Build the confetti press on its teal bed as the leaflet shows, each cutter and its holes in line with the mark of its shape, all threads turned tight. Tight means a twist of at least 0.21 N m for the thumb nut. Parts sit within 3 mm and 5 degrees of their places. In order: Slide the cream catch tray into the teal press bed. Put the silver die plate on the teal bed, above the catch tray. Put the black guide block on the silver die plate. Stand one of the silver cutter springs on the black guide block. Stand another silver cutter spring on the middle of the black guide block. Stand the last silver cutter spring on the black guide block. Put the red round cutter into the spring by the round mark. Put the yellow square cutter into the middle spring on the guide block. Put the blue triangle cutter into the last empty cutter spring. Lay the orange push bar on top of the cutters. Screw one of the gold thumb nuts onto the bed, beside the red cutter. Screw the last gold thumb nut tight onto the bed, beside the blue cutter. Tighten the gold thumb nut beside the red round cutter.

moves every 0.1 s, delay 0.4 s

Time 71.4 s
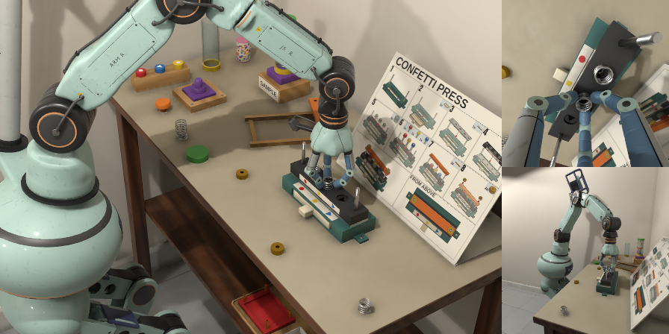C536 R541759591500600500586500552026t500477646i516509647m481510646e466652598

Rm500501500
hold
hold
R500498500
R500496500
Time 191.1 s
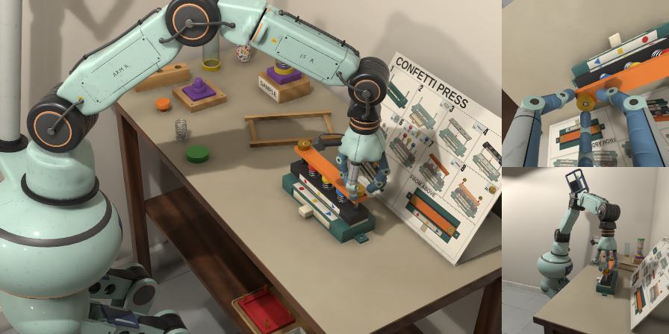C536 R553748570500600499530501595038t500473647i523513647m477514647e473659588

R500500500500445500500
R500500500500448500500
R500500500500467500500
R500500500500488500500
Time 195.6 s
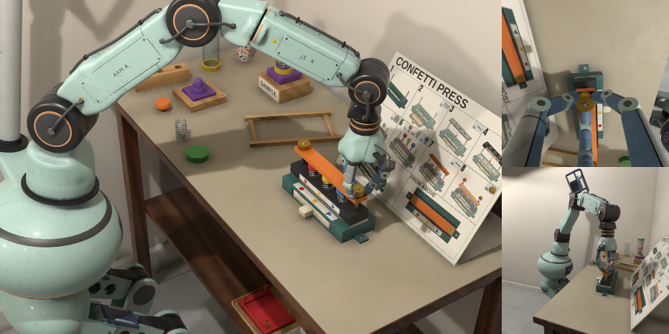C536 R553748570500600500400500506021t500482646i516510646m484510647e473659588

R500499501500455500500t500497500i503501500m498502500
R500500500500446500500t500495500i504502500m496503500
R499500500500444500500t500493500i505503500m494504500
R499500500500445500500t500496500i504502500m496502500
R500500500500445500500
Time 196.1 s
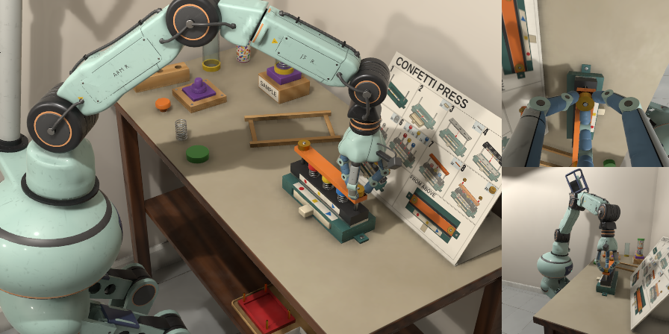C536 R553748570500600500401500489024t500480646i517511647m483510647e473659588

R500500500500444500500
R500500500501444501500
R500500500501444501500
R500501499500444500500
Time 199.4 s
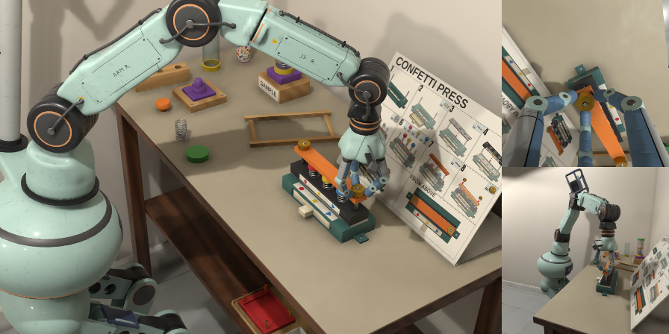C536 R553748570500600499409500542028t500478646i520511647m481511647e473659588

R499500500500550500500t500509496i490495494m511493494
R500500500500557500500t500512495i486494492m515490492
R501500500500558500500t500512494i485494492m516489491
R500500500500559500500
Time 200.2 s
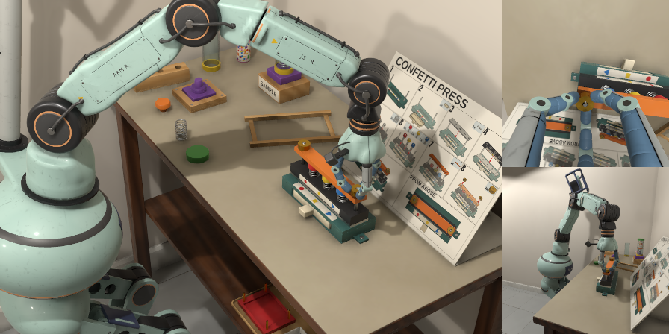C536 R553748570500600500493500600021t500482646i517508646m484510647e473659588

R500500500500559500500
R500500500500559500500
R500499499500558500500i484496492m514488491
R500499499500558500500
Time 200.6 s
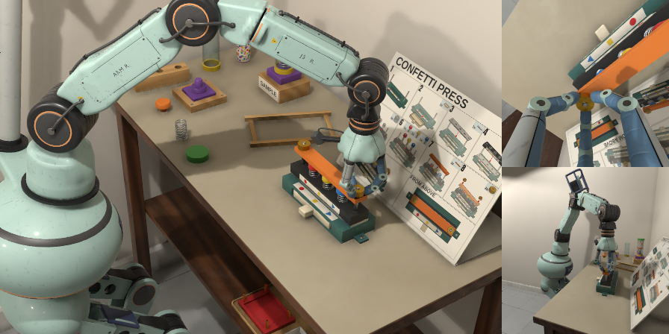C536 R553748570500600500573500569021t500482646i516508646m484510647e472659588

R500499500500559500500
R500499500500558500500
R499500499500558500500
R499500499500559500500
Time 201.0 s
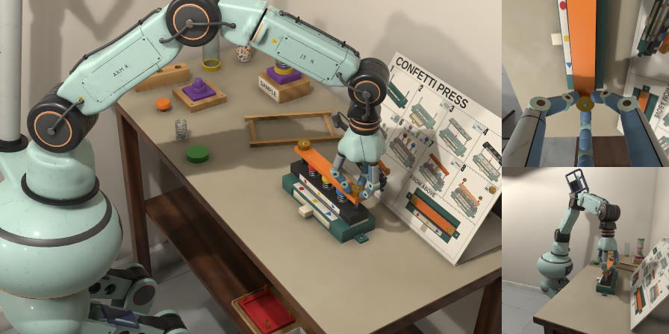C536 R553748570500600500599500487021t500481646i516508646m484510647e473659588

R499499500500559500500
R499499500500558500500i484497492m514488491
R499500500499558500500
R499499500499559500500
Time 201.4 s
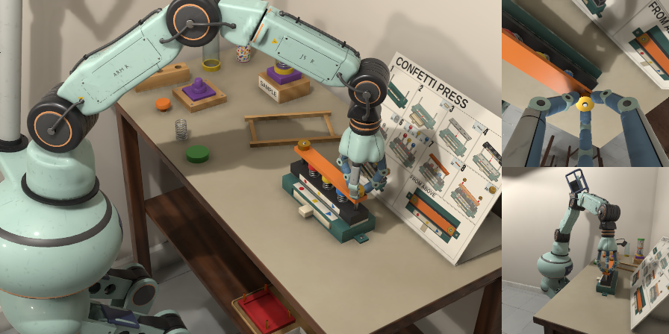C536 R554748570500600500553500415021t500481646i516508646m484510647e473659588

R499499500500558500500
R499499501500558499500i484497493m513484491
R499499501500559499500i484498493m511480491
R499499502500560500500i486499494m508476491
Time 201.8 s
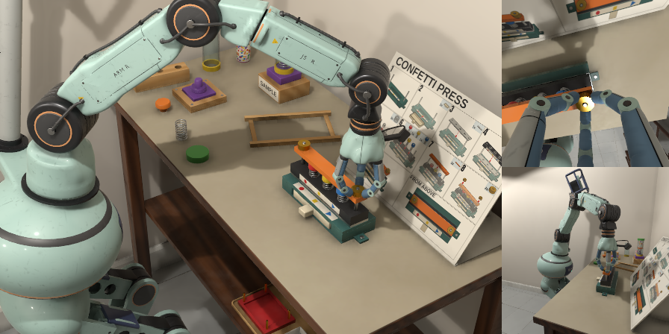C536 R554748570500600499468499405021t500481646i516508646m484511647e473659588

R500499503500555500500i489499495m506474491
R500499504500535499500t500515493i492498496
R501499504500512499500t500513494m504477492
hold
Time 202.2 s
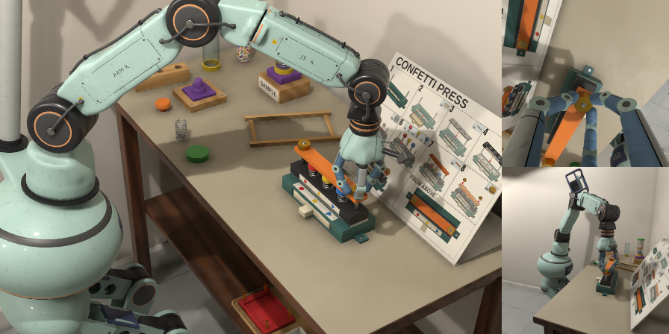C536 R553748569500600499406500465021t500480646i512509645m491518646e473659588

hold
hold
R502499503501499500500t500509497i495498498m504488496
R502498503501494500500t500501500i499500500m500498500
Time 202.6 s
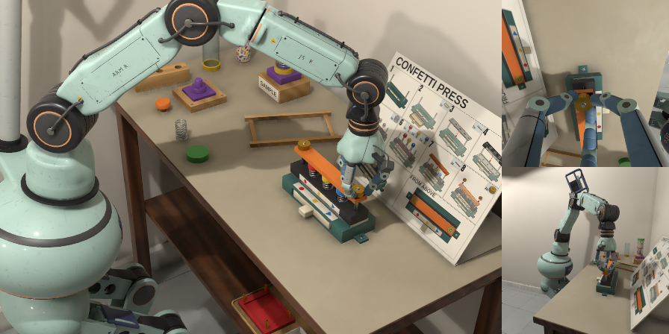C536 R553748569501600499400501506020t500479647i512510645m491515645e472659588

R502498503500475500500t500498500i501501500m498501500
R501499503500454500500t500496500i503502500m496501500
R501500502500445500500t500493500i506502500m492502500
R501500501500444500500t500496500i508501500m490499501
R500500500500444501500i509500500m491497501
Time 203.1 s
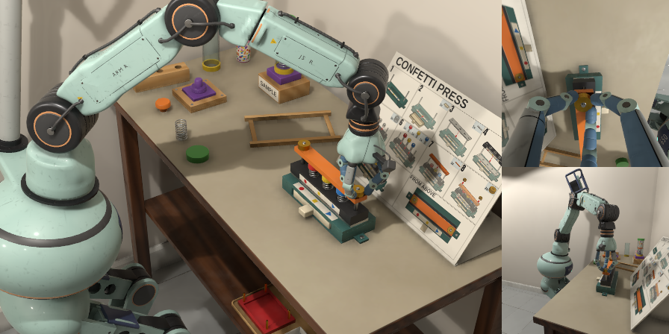C536 R553748569501600500400501498022t500479647i513511646m491517646e472659588

R500500500500444501500i505500500
R500500500500444500500i501500500m497498500
R500500500501445500500
R499500500501444500500m499499500
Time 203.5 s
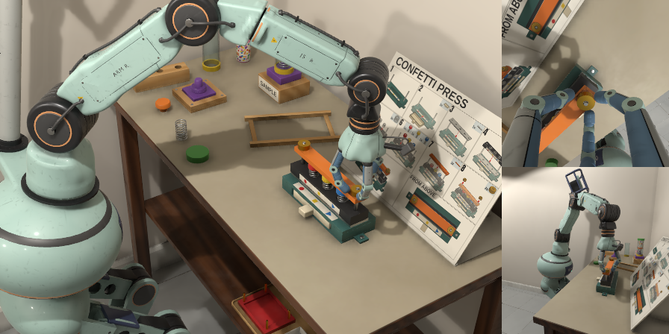C536 R553748570501600499425500433034t500473647i519513646m483517646e472659588

R500500500500445500500
R500500500500444500500
R500500500500443500500
R500500500500444500500
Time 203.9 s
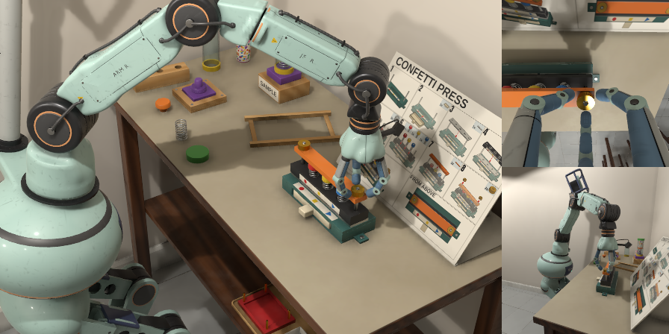C536 R553748570500600500511500401038t500473647i523513646m478514646e473659588

R500500500500444500500
R500500500500444500500
R500500500500449500500
R500500500500468500500
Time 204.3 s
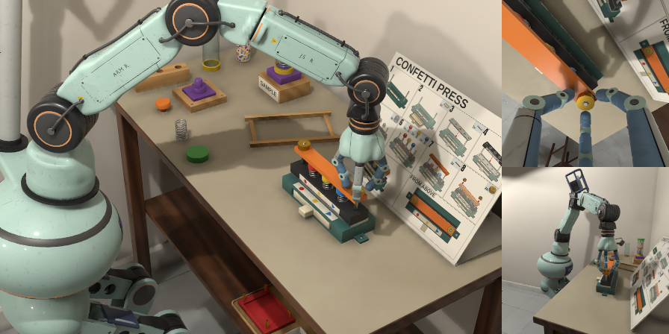C536 R553748570501600500575499434037t500473647i523513646m477513646e472659588

hold
hold
R500500500500500500500
hold
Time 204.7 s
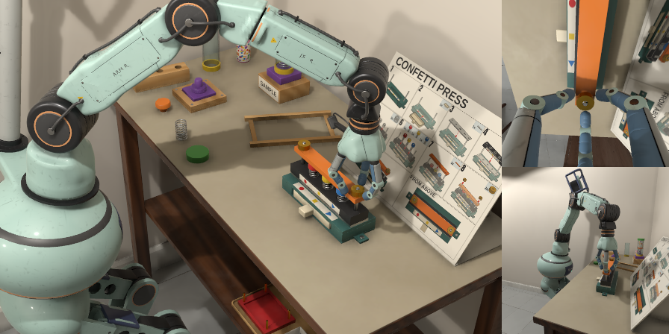C536 R553748570501600500599499516037t500473647i523513646m477513646e472659588

Rt500506499i497498500m504498500
hold
Rt500506500i497498500m504497500
R500500500500502500500t500504500i497498500m504497500
R500500500500504500500t500504500i497498500m504497500
R500500500500509500500t500501500i497498500m500500499
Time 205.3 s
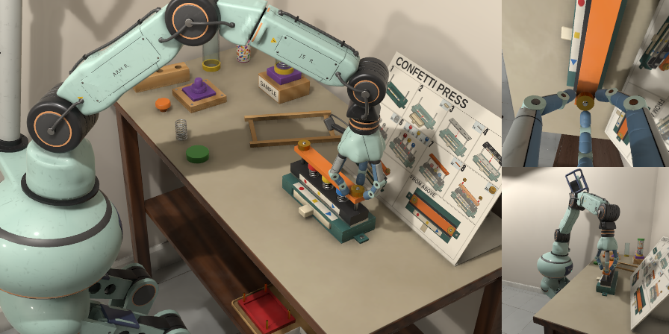C536 R553748570501600500598499520033t500476647i521512646m479513647e472659588

R500501500500517500500i496498501m499500500
R500501500500532500500i499500501
R500500500500546500500t500510495i489494494m513492494
R500500500500552500500t500518491i480489487m522487487
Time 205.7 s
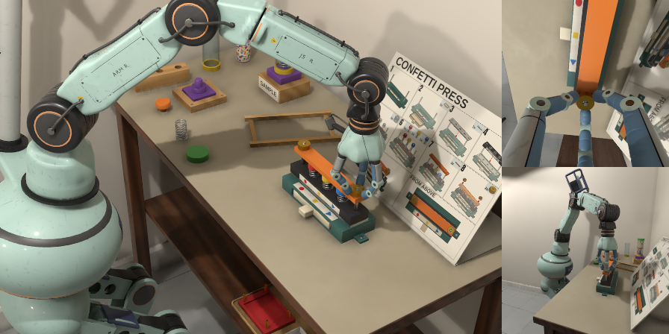C536 R553748570501600500598499517025t500480647i518511646m482511647e472659588

R501500499500553500500t500523487i472486479m529483480
R500499499500553500500t500524486i469486478m530482478
R500499499500553500500t500525485i468486477m530481477
R500499499500553500500i468487477
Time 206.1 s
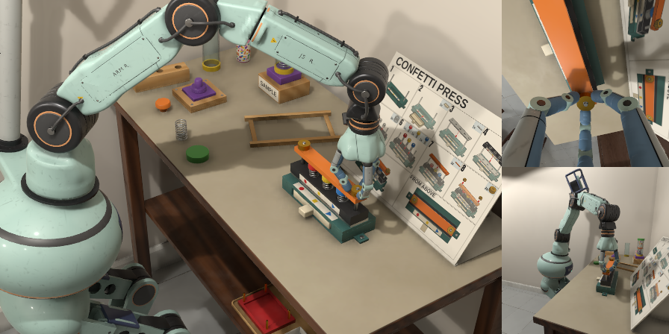C536 R553748570501600500592499462022t500482646i517508646m483510646e472659588

R500499499499554500500
R500499499499554500500
R499499499500554499500
R499499499500554499500
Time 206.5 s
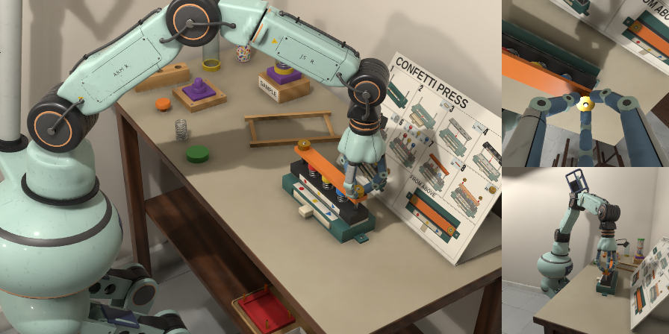C536 R553748570500600500546500411020t500483645i517506645m485510645e473659588

R499499499500553500500
R499499499500554500500i467488477m529480477
R499499500500555500500
R499499500499554500500
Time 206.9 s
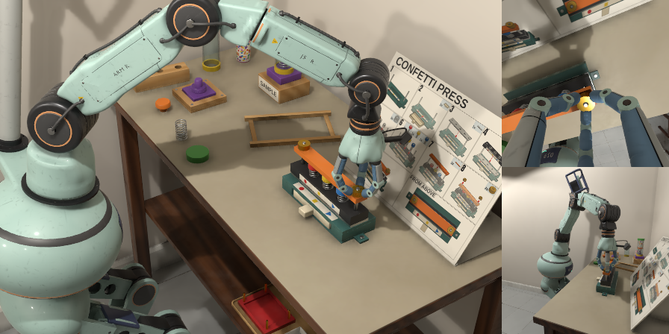C536 R554748570501600499458500409019t500483645i517506645m485510645e473659588

R499499500499550500500
R499499500500532500500t500524486i467489477m529479477
hold
hold
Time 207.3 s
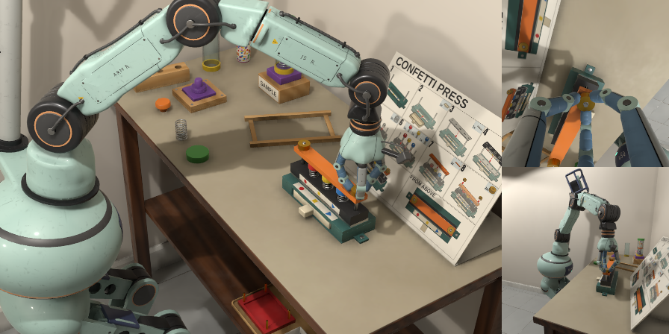C536 R554748570500600500405500468019t500483645i517506645m485510645e473659588

Ri466490476m528478477
Rt500519490i475489484m523483484
R499498500t500507497i490497496m508494496
R499498500500495500500t500499500i501500500m499501500
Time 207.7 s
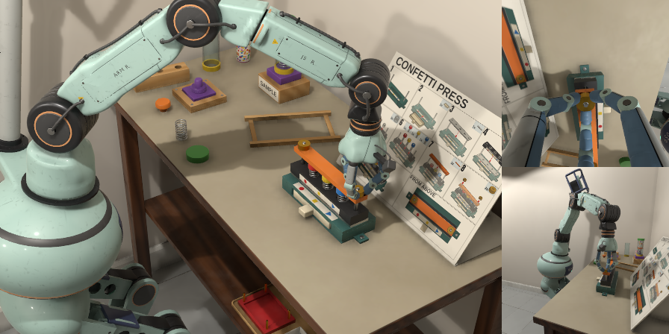C536 R554748570500600499400500506019t500483645i517506645m485510645e473659588

R499498500500474500500t500497500i502502500m498502500
R499499500500453500500t500496500i504502500m496503500
R499500501500443500500t500494500i505505500m495503500
R500500501500441500500t500494500
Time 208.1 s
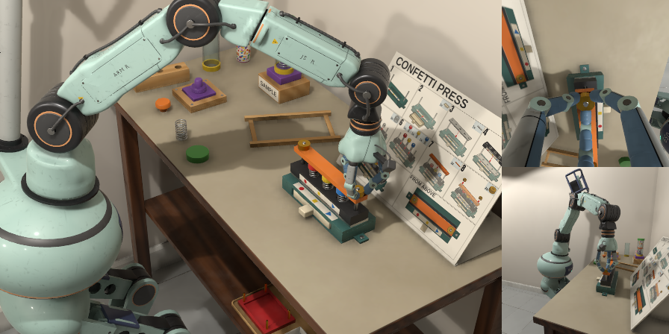C536 R554748570500600499400500505020t500483646i517506646m484510646e473659588

R500500500500441500500t500497500i502504500m497500500
R500500499500442500500
R500500500500442500500i500501501
R500500500500443501500t500500501m500500501
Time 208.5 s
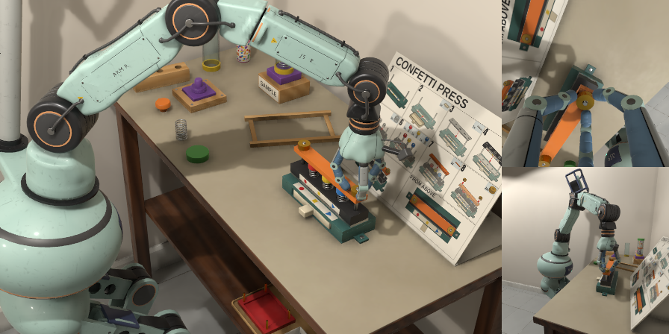C536 R553748570500600499421500439033t500476646i522510646m479513646e472659588

R500500500500441501500
R501500500501441500500
R500500500501442500500
R500500500500442500500
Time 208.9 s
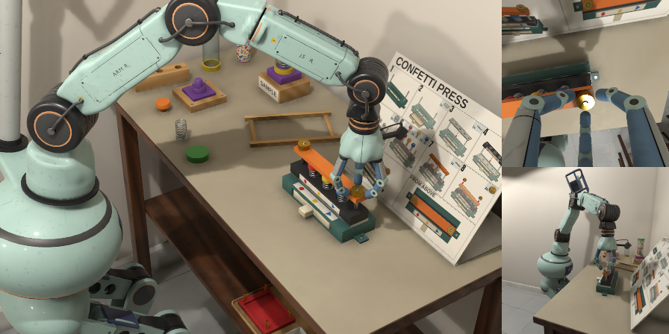C536 R553748570501600499496499400037t500474646i523513647m477513646e472659588

R500500500500442500500
R500500500500445500500
R500500500500466500500
R500500500500488500500
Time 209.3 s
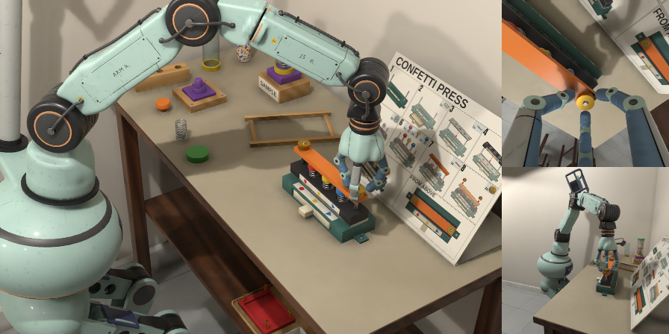C536 R553748570500600500575499434037t500474647i523513647m477513647e472659588

hold
hold
Rt500506500i495497500m505497500
hold
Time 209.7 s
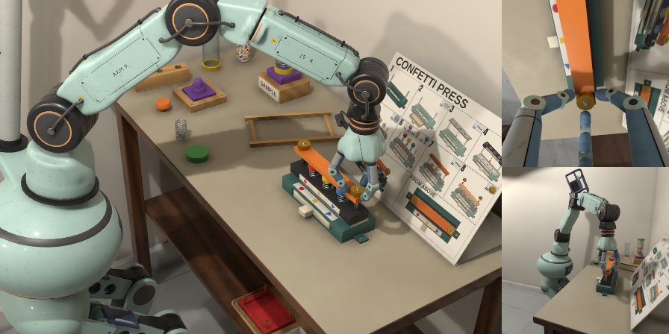C536 R553748570501600500600499491037t500474647i523513647m477513647e472659588

R500500500500502500500t500506500i495497500m505497500
R500500500500504500500t500506500i494497500m505497500
R500500500500509500500t500506500i494497500m505497500
R500500500500517500500t500506497i492496496m507496496
R500501500500533500500t500516491i479489487m520488487
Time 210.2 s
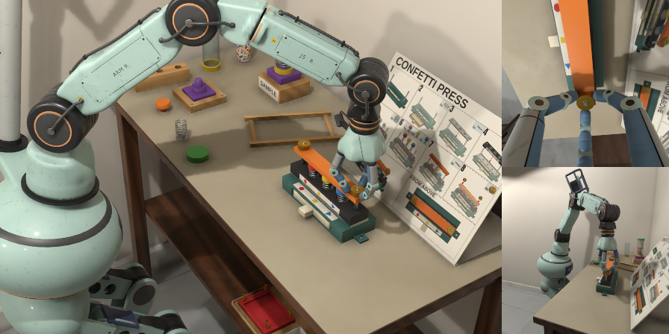C536 R553748570501600500600499491029t500478647i520511647m480511647e472659588

R500501500500548500500t500525485i469484477m530481477
R500500500500555500500t500527483i466484474m530477475
R500499500499556500500t500526484m527476476
R501499501499556500500i465486475m525475477
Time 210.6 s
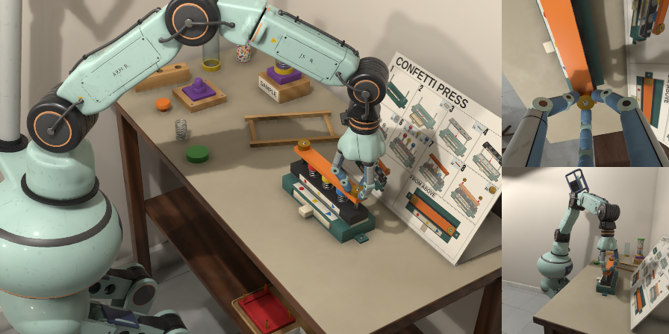C536 R553748570501600500596499470022t500482647i518508647m484511647e472659588

R501499501500555500500i464487475
R501499500500556499500
R501499500500555499500i464488475m523472477
R501499500499542500500i463490475
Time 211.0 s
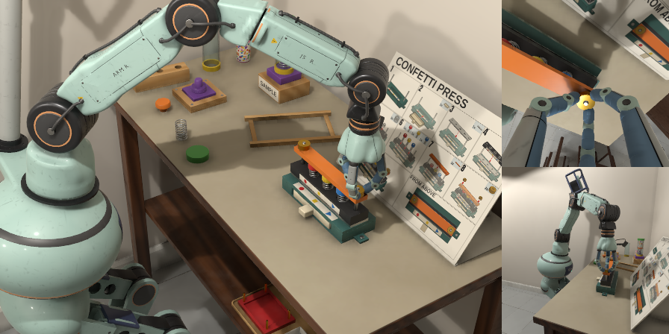C536 R553748570500600499544499410020t500482646i518506646m489513646e473659588

R502499499499527500500i461493474m521470477
R500499499500520500500i463496476m523470476
R499499499500519500500t501525485i464498477m523468476
R499499499500519500500t501525485i463500478m522467476
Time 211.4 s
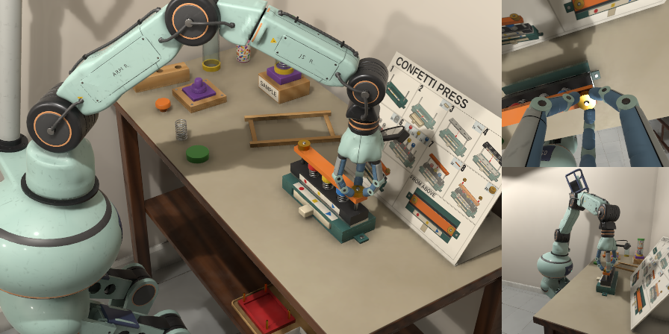C536 R553748570500600500467500406020t500483646i519502646m489513645e472659588

R499499499500519499500t501525485i463502479m520465476
R499498499500519499500t501525485i463504479m519463476
R498498499499520500500t501525485i463506479m518461475
R499500500500494500500t501525485i463507480m518460475
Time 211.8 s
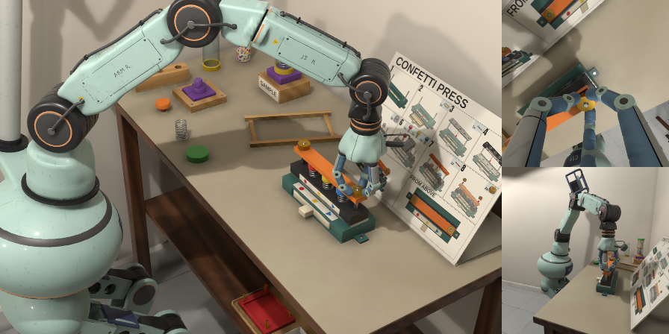C536 R554748570500600499440499420019t500484645i517499645m490516645e473660588

Rt502525485i463508480
Rt502525484i463508479m518460474
Rt502526484i463509479
Rt502525484
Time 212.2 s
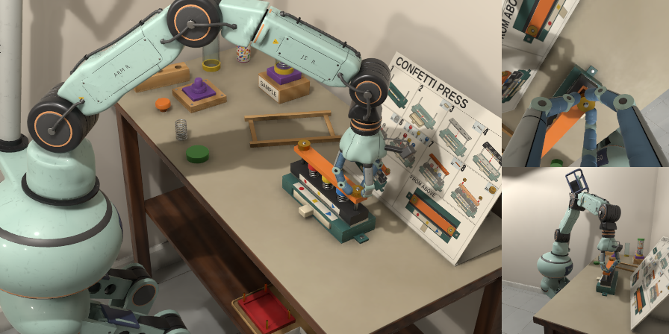C536 R554748570500600499422500437019t500484645i516498644m490517645e473659588

R500500500t502525485
Rt502525485
Rt502525485i463508479
Rt502525485
R500500500500500500500t502525485
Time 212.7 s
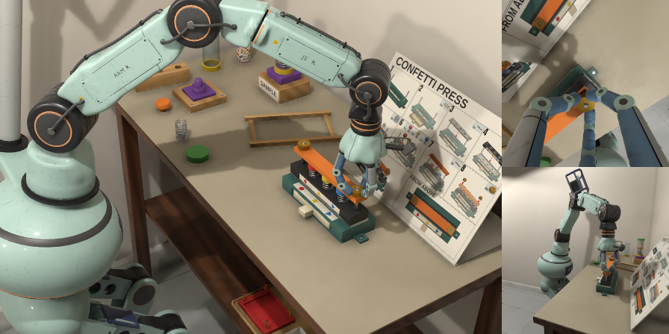C536 R554748570500600500431500428018t500484645i516500645m488515646e473660588

Rt502525485
Rt502525485
Rt502524485
Rt501519490i470506485m519468480
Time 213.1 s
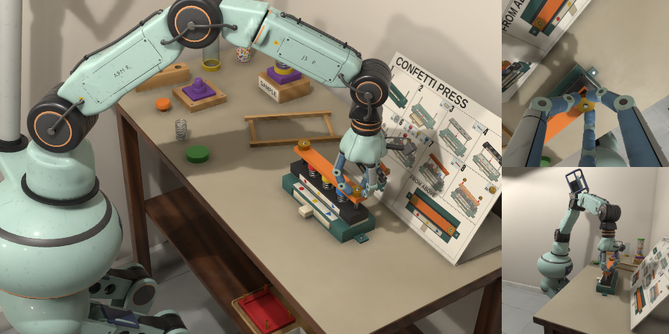C536 R554748570500600500431500427018t500484645i515500645m488516646e473660588

R499500500t500507497i489501496m509489495
R498499501t500499500i501500500m499500500
Rt500497500i502502500m497501500
Rt500496500i503504500m495502500
Rt500490500i509510500m489502500
Ri510511501m491499501
Rt500494501i505511501m493497501
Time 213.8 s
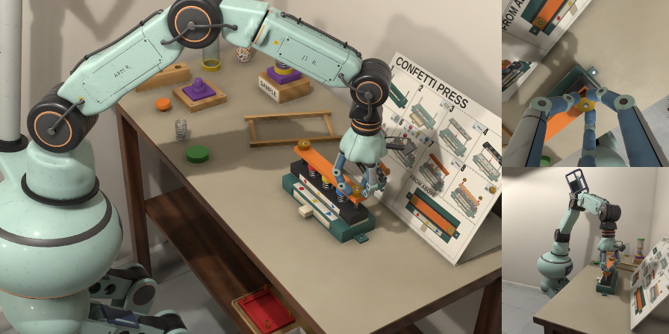C536 R554748570500600500431500427021t500483646i518500645m488517646e473660588

Ri500506501
Rm499498500
R500499500
R500497500i499500500
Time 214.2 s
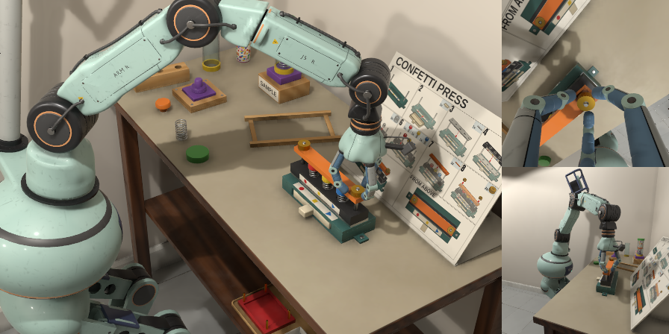C536 R554748570500600500431500428038t500473646i525508646m478518646e473660588

R500494500
R500485500
R500476501500497500500
R497473505500483500500
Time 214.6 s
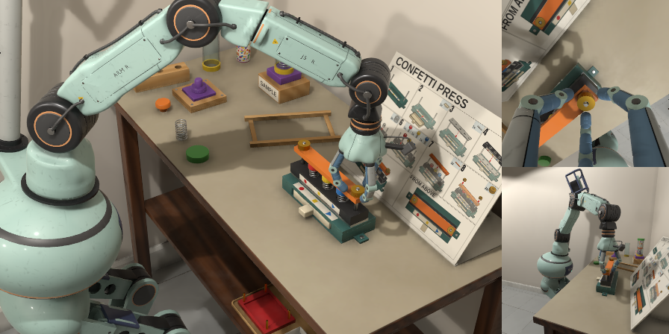C536 R554748570500600500431500428042t500471647i526514647m476515647e473660588

R494476510500467500500
R490481515500456500500
R488487519500451500500
R487492520501450500500
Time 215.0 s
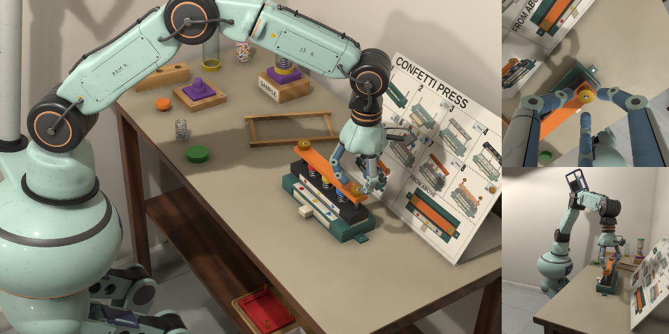C536 R554743570500600500431500427041t500471647i525514646m476515647e471658588

R488496519501451501500
R488497518500450500500
R489498517500451500500
R488499518500450500500
